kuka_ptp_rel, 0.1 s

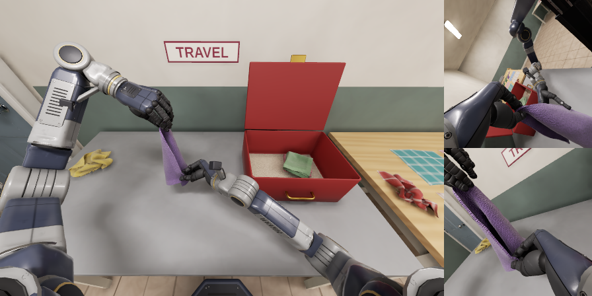R joints 25 33 -72 108 24 -45 86, 448 140 972, -3 91 -41, 100 3 0, 0, tips 14 37 126, 20 53 126, 1 51 127, -13 47 121, -28 49 109. L joints 40 85 -42 67 122 -108 -79, 487 171 1156, 19 -40 -89, 49 83 -27, 0, tips 18 -38 125, 21 -51 126, 8 -50 127, -12 -47 121, -28 -49 109. Torso joints 537. Base. Head 0 42. Camera 117 1 1405, 74 0 -67, 0 -100 0

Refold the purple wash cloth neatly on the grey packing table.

R: PTP_REL {A1 -0.20, A2 1.09, A3 0.32, A4 0.05, A5 0.57, A6 -1.18, A7 -0.02}
R: GRIP(0.0)
L: PTP_REL {A1 0.70, A2 -0.14, A3 0.00, A4 1.48, A5 -0.83, A6 1.25, A7 1.69}
